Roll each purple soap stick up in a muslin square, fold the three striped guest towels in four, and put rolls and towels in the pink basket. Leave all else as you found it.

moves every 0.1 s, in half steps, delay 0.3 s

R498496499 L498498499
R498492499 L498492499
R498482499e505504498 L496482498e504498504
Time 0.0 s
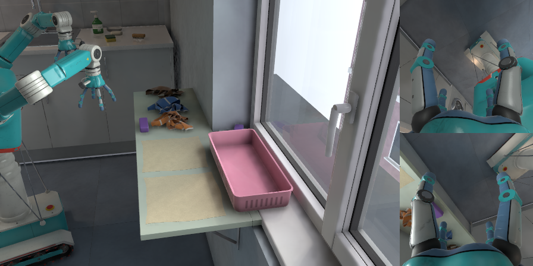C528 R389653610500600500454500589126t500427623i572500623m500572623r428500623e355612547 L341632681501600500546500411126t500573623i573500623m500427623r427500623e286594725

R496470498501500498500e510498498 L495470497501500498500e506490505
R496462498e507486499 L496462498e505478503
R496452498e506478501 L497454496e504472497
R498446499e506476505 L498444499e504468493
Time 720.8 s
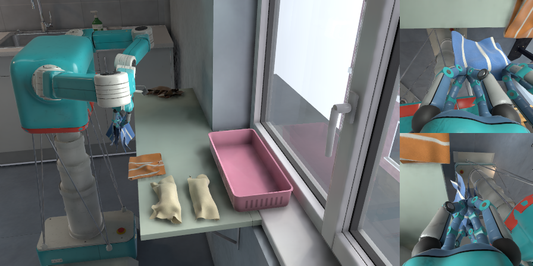C528 R422661568480597511421477557000t500493624i511500624m500506625r496500622e438595491 L419661589486598483582501443003t500506624i507500622m500490623r491500624e434601670

R504532500 L505532503
R513524502 L513524504
R521518502 L523518507
R530512504 L530514508
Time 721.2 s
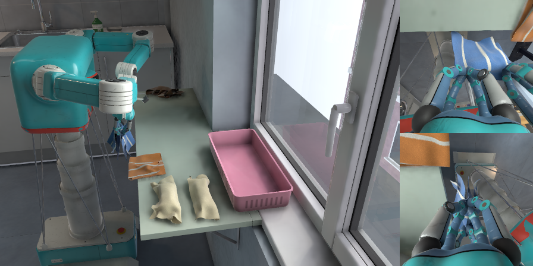C528 R422668568480597511421477557000t500493624i511500624m500506625r496500622e439599492 L419668590486598483582501443003t500506625i507500622m500490623r491500624e434604670

R533510505 L534510508
R535508506 L538508508
R535508506 L538506508
R535510506 L537508507500500500500
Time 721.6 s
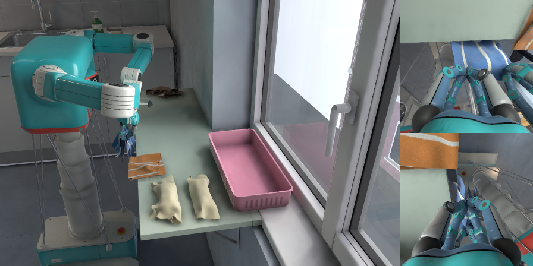C528 R428673569480597511421477557000t500493624i511500624m500506625r496500622e440603493 L425673591486598483582502443003t500506625i507500622m500490623r491500624e434608671

R535510506 L534510508
R533512505e507506513 L532512507
R531516504499500502500e508502511 L533514505499500502500
R531518504e508508511 L531518504
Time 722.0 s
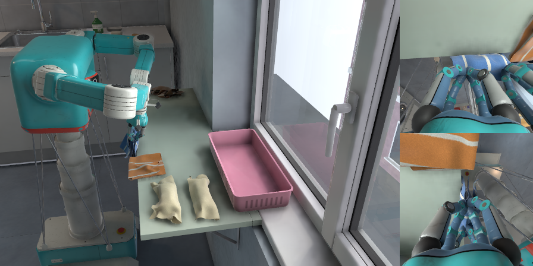C528 R436676570480597511421477557000t500493624i511500624m500506625r496500622e441605495 L433676592486598483582502443003t500506625i507500622m500490623r491500624e434610672

R530518506499500502500 L530520506501500503500
R529518505 L530518506
R530520504501500503500 L530518506499500502500
R531520504 L531520504
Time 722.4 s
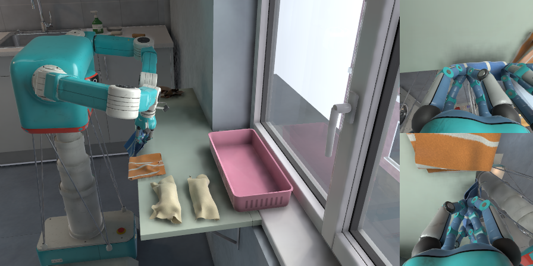C528 R443680572479597510421477557000t500493624i511500624m500506625r496500622e443606498 L441680593485597483582503443003t500506625i507500622m500490623r491500624e433614671

R530518506 L530518504499500502500
R522512504 L522512504
R514506503 L516506504
R506504501
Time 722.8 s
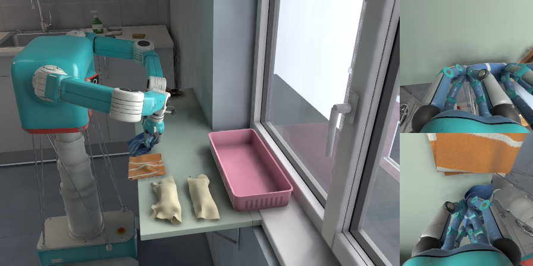C528 R450685573477597511422475557000t500493624i511500624m500506625r496500622e445610501 L448685595483597483582504443003t500506625i507500622m500490623r491500624e433617670

L500500500
R500498500
hold
hold
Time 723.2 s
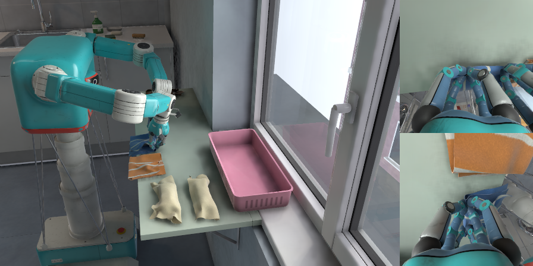C528 R453687573477597511422475557000t500493624i511500624m500506625r496500622e445611502 L451686595482597482582505443003t500506625i507500622m500490623r491500624e433618669

hold
R490498497 L489498499
R482500496 L483500498
R486500497 L487500498
hold
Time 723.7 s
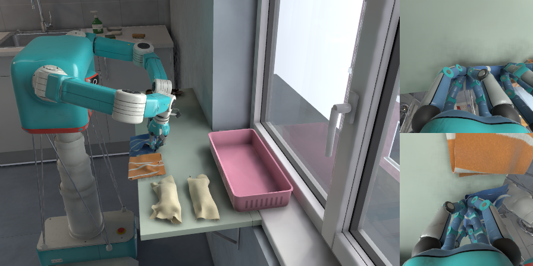C528 R453687574477597511422475557000t500493624i511500624m500506625r496500622e445611502 L451686595482597482582504443003t500506625i507500622m500490623r491500624e433618669

R498498499499500502500 L497498501
hold
hold
hold
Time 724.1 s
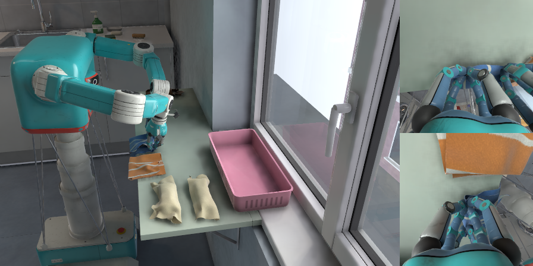C528 R451687573476597511422475558000t500493624i511500624m500506625r496500622e445611502 L449687595482597482582504443003t500506625i507500622m500490623r491500624e433618670

Rt500525482i467500474m500468472r528500476 Lt500475482i472500478m500530477
R499496497t500513489i478500484m500480482r516500486 L499496502t500486489i483500487m500519486r520500484
R499494497t500490498i503500496m500506495r491500498 L499494502t500509497i507500498m500495497r496500496
R499494497t500477500i521500499m500525499r472500501 L498494504t500524499i525500501m500478500r477500499
R500494496t500473500i524500500m500529500r468500502 L498494504t500528500i528500502m500475501r474500500
R499492497t500478500i524500501m500529501 L497492501t500524500i526500502m500476501r476500501
R499492497t500490499i512500500m500514500r487500501 L497492501t500510500i512500501m500489501r488500501
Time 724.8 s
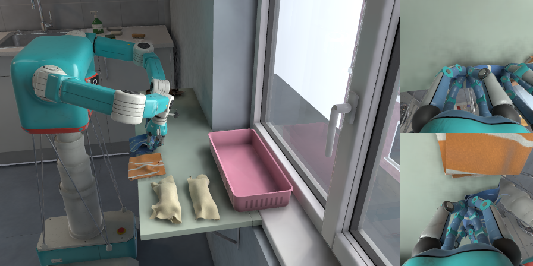C528 R451687573476597510422475558004t500490622i512500622m500508622r494500620e445611501 L449686595482597482582504443009t500509622i510500621m500487622r489500622e433618670

R499494497t500497500i504500500m500504500 L498494504t500502500i503500500m500497500r497500500
R499494497 L499494502
R499492497i499500500 L499492502
L497492501
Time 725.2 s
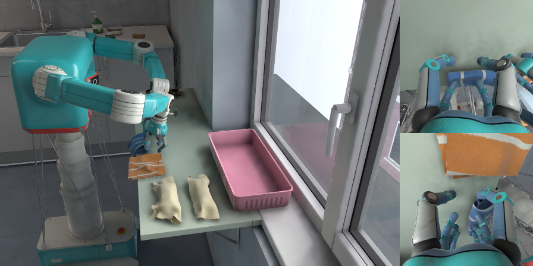C528 R451686572476597510422475558057t500466623i535500623m500536623r466500623e444610501 L448685596482597482582505443058t500536623i536500623m500465623r465500623e433617671

R498494499 L496494503
R499494497 L496494503
R499492497 L499494502
L499494502
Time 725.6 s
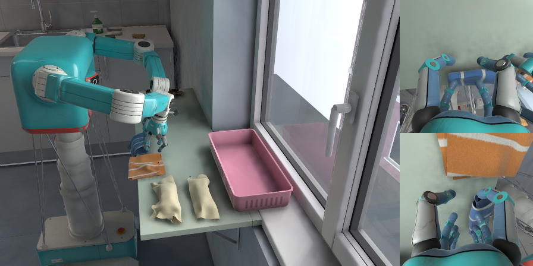C528 R451685572476597510422475558056t500466623i535500623m500535623r465500623e444610500 L448684596482597482582505443056t500535623i535500623m500465623r465500623e433617672

R498496499
hold
L498496499
hold
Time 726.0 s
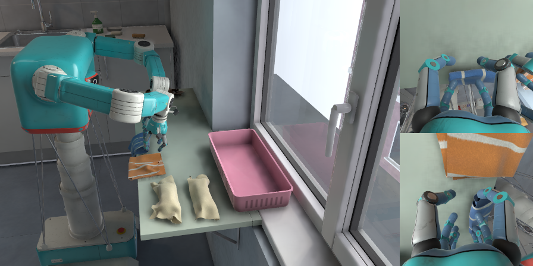C528 R451684571476597510422475558055t500466623i535500623m500535623r465500623e444609500 L448684597482597482582504443056t500535623i535500623m500465623r466500623e433616672

hold
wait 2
R499482497 L498484504
R501466494 L497468505
R500452491 L496452509
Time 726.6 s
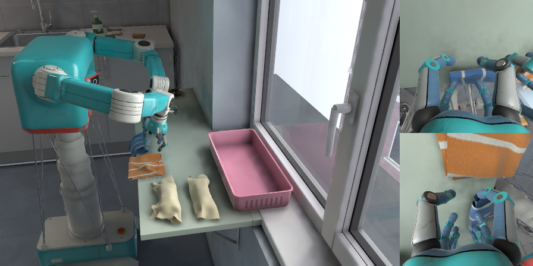C528 R451684571476597510422475558055t500466623i535500623m500535623r465500623e444609500 L448684597482597482582504443056t500535623i535500623m500465623r466500623e433616672

R499444488e491466487 L495442511
R501438489e491460487 L496438512
R501440489 L497440510
R500452491 L497454510
